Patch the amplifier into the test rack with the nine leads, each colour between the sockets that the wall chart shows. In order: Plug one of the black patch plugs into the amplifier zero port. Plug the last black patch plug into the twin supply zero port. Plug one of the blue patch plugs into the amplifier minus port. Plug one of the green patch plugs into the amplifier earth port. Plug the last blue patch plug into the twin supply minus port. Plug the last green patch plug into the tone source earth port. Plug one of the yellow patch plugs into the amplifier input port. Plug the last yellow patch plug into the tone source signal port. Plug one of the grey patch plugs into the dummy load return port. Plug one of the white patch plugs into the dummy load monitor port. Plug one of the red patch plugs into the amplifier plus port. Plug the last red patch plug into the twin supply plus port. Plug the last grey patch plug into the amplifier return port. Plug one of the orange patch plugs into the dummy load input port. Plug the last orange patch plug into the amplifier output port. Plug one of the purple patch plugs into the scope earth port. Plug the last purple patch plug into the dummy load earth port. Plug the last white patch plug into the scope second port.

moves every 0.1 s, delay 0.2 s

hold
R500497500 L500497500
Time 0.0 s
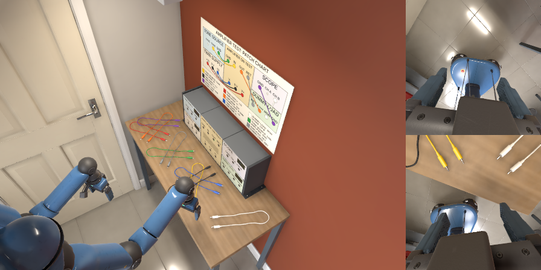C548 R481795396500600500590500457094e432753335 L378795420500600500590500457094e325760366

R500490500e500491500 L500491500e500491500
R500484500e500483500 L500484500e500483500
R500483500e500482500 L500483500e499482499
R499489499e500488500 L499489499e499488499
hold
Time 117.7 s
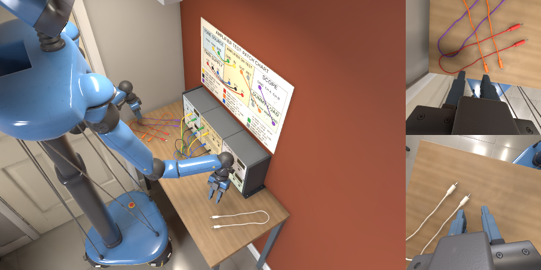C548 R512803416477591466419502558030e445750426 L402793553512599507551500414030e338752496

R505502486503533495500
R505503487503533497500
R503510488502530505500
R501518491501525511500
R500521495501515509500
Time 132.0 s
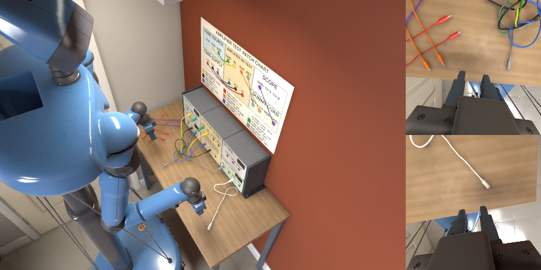C548 R494793398512599508551501414026e413752370 L428794513516598507541500409030e364752452

L510509522503525490500
L511509522502526490500
L510509522501526490500
L509509522499526490500
L508510521498525490500
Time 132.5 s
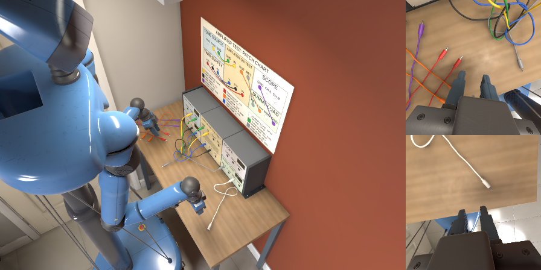C548 R494793399512599508551500414026e413752370 L434799525536593498495500400030e373754455

L506517518498521492500
L504525513499516494500
L502525506500509497500
L501520501500503499500
L500511499500501500500
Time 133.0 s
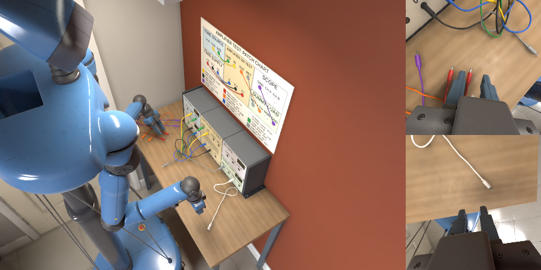C548 R494793399512599507551500414026e413752370 L437809535546587479458500409030e382756471

hold
hold
hold
L500509501
L500518502
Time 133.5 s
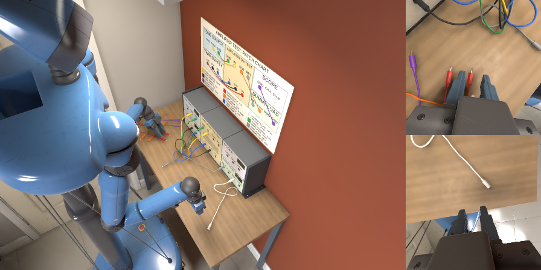C548 R494793399512599508551500414026e413752370 L437813534545586478456500410030e383756473

L499521503
L499521502500500501500
L499519500
L500514500
L500507500
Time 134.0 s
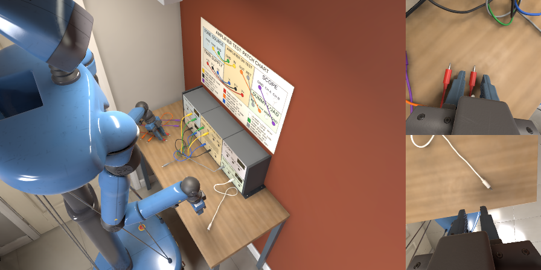C548 R494793399512599508551500414026e413752370 L437822535545587478457500410030e384756475

L500502500
hold
L500500500501500500470
hold
hold
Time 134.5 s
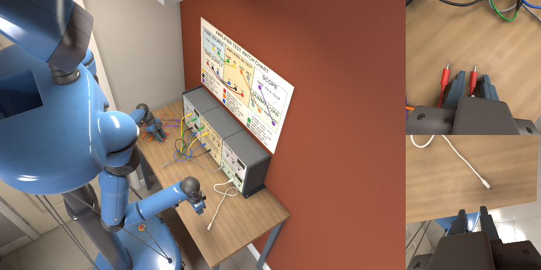C548 R494793399512599508551500414026e413752370 L437826535545587478456500410030e384756475

hold
hold
hold
hold
hold
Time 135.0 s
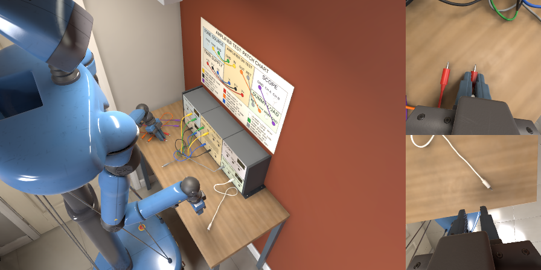C548 R494793399512599508551500414026e413752370 L437826535545587479456500410011e384756475

L500487500
L499474497
L495468484500501500500
L493469469499503500500
L497479454499505500500
L504490443500507500500
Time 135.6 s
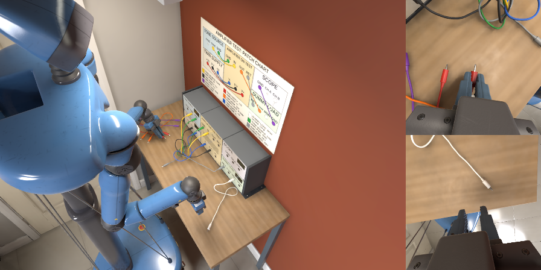C548 R494793399512599507551500414026e413752370 L436815531544587479456501410011e382756471

L512496440500507500500
L518497442499505500500
L525499444
L530500446499501499500
L532500447
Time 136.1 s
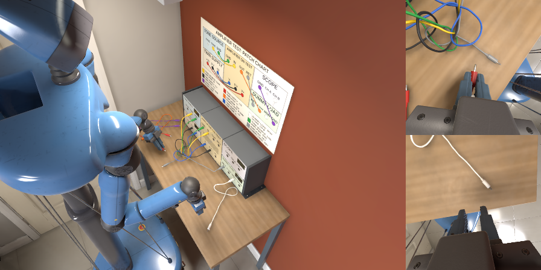C548 R494793399512599508551500414026e413752370 L441810501541588475447500415010e370753453

L533499449499499499500
L537498455499494499500
L539497463500487499500
L539495479500480500500
L538493495499473500500
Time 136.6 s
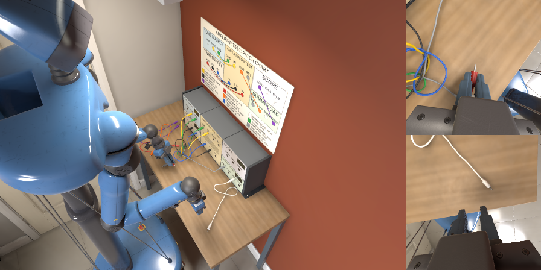C548 R494793399512599508551500414026e413752370 L459810474543587477452500412011e358752461

L536492505499470499500
L533491509500469499500
L531491511500469500500
L530492512500469500500
L530492512500469500500
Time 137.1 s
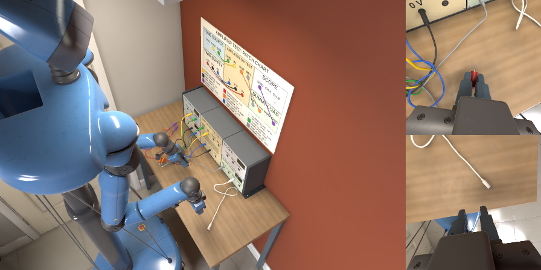C548 R494793399512599508551500414026e413752370 L477806473549587498496500400011e368755470

L531494512500471500500
L534499516500478500500
L536505519500486500500
L532513519
L524520516500498499500
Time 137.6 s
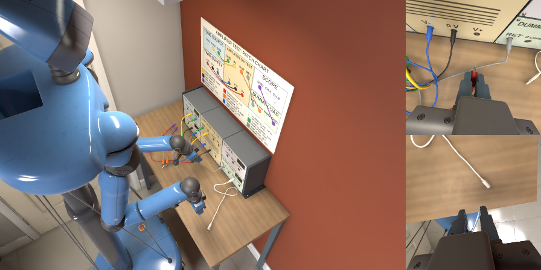C548 R494793399512599508551500414026e413752370 L496804481542587525549501413011e389755470

L514522510
L505520504
L500512500
hold
hold
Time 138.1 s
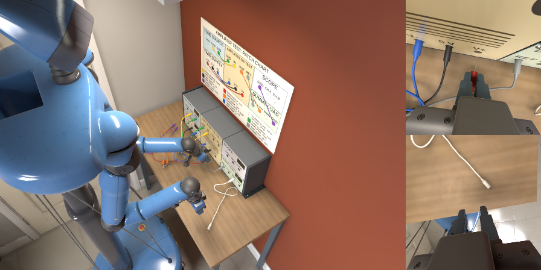C548 R494793399512599507551500414026e413752370 L506814487542587526553500415011e402754470

L500500500
L500499500
L500494500
L500489500
L505489503
L509494506
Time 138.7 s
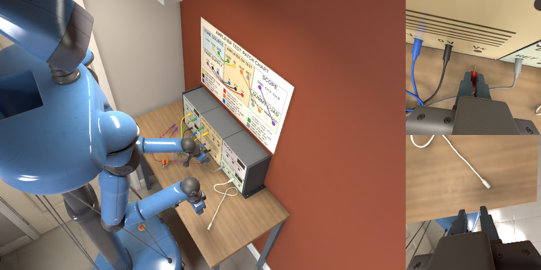C548 R494793399512599508551500414026e413752370 L506814486542587526552500415011e401754470

L509498506499500500500
L506502504
L504505503
L502508502
L501508501
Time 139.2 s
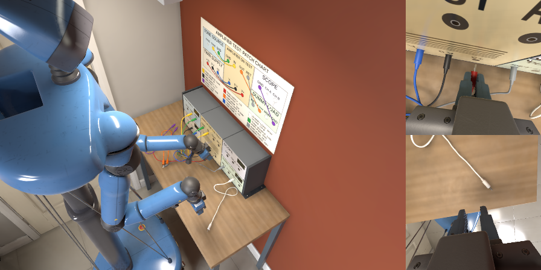C548 R494793399512599508551500414026e413752370 L509811489542587525552500415011e405753471

L500506500
L500504500
L501501500
L502499501
L503500502
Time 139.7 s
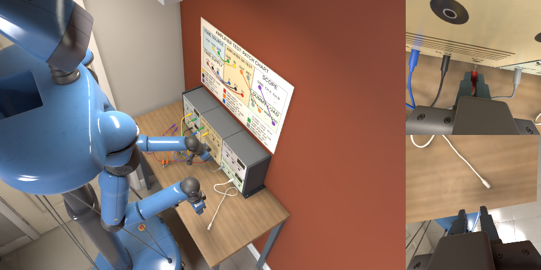C548 R494793399512599508551500414026e413752370 L510815489542587525552500415011e406753471

L505500503
L507499504
L505499503
hold
hold
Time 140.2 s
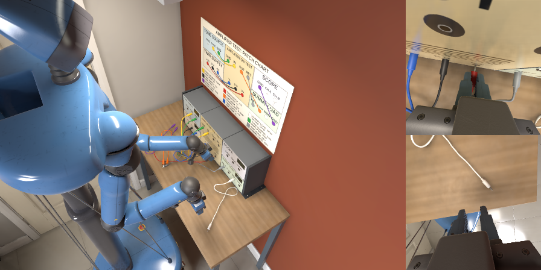C548 R494793399512599508551500414026e413752370 L511815490542587525552500415011e408752472

L507500505
L512500508
L515500510
L517500511
L517499511
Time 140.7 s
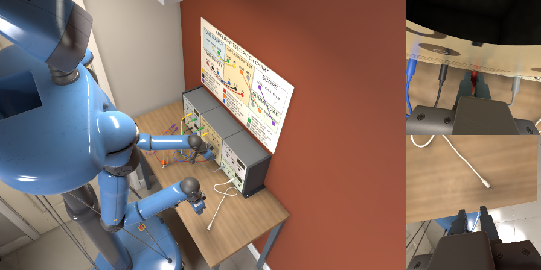C548 R493792399512599508551500414026e413752370 L514815491542588525552500415011e411751472

L515499510
L508499506502500497500
L501499501
L500499501
L501499501
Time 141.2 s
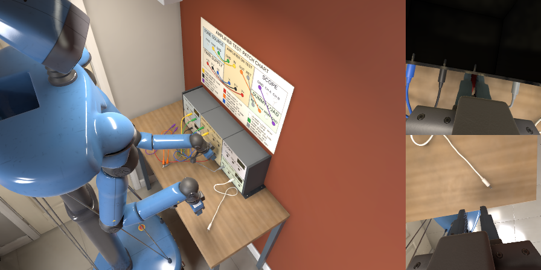C548 R493792398512599508551500414026e413752370 L514815492540589524552500415011e413750472

hold
hold
L500500500500500500500 B500500500
hold
hold
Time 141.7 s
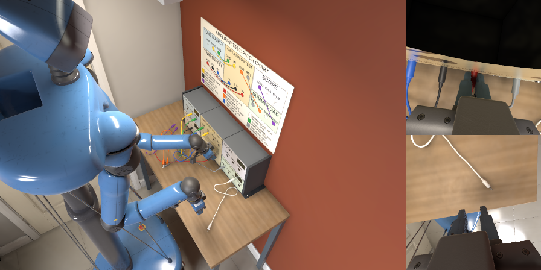C548 R494792399512599508551500414026e413752370 L514815492541588525552500415011e411751472

hold
L500499500
hold
hold
hold
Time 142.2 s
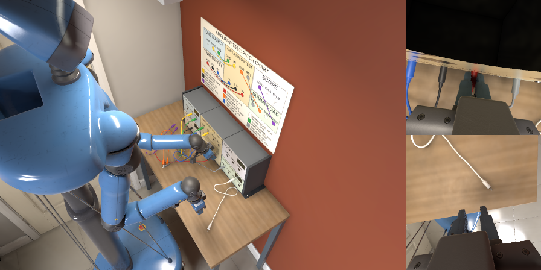C548 R494793399512599508551500414026e413752370 L514815492541588525552500415011e411751472

L499499500500500500512
hold
hold
hold
L500501499500500500504
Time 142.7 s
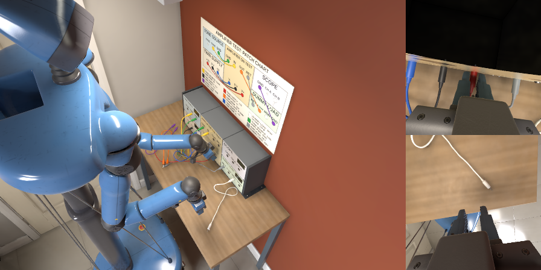C548 R494793399512599508551500414026e413752370 L514815492541588525552500415022e411751472

hold
L500500500
L494496497501500499500
L486491492
L476486485
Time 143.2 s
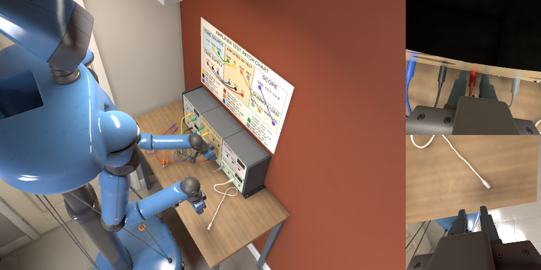C548 R494793399512599508551500414026e413752370 L514815491541588525552500415027e411751472

L466484479
L459483475
L454483472
L450485475500501500500
L446488483500504500503
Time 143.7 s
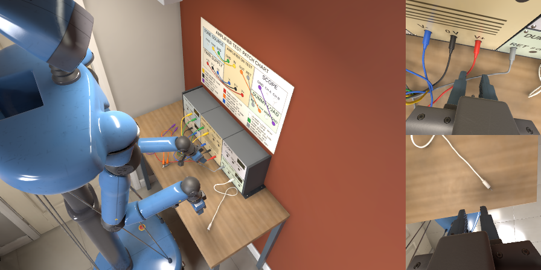C548 R494793399512599508551500414026e413752370 L497806481542587525552500415027e395755470

L444492493499507500500
L444496502499509501500
L445498509500511501500
L446498512500512501500
L454499518500512501500
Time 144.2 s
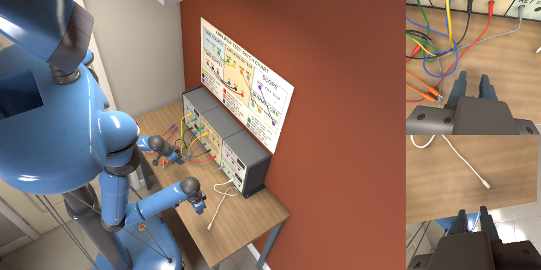C548 R494793399512599508551500414026e413752370 L470802476544587521544500410027e365754472

L466500526500511501500
L475500532500511501500
L488500537500511501500
L499500541500511501500
L507501546501511502500
